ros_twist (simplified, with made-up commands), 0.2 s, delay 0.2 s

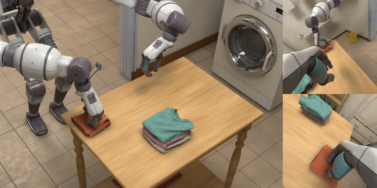R 887 -161 841, -38 -2 -93, 93 0 -38, 23, tips 21 36 153, 30 79 155, 5 80 155. L 886 179 939, 0 0 -100, -1 100 0, 20, tips 21 -38 153, 30 -79 154, 6 -79 154. Base. Camera 1979 -774 2073, -58 47 -66, 61 79 3

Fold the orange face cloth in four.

right_twist: {linear: {x: -0.045, y: -0.005, z: 0.005}, angular: {x: 0.00, y: 0.00, z: 0.00}}
right_gripper: {position: 0.023}
right_thumb: {thumb_x: 0.000, thumb_y: 0.000, thumb_z: 0.000}
right_index: {index_x: 0.000, index_y: 0.000, index_z: 0.000}
right_middle: {middle_x: 0.000, middle_y: 0.000, middle_z: 0.000}
left_twist: {linear: {x: 0.000, y: 0.000, z: 0.000}, angular: {x: 0.00, y: 0.00, z: 0.00}}
left_gripper: {position: 0.021}
left_thumb: {thumb_x: 0.000, thumb_y: 0.000, thumb_z: 0.000}
left_index: {index_x: 0.000, index_y: 0.000, index_z: 0.000}
left_middle: {middle_x: 0.000, middle_y: 0.000, middle_z: 0.000}
cmd_vel: {linear: {x: 0.000, y: 0.000}, angular: {z: 0.00}}
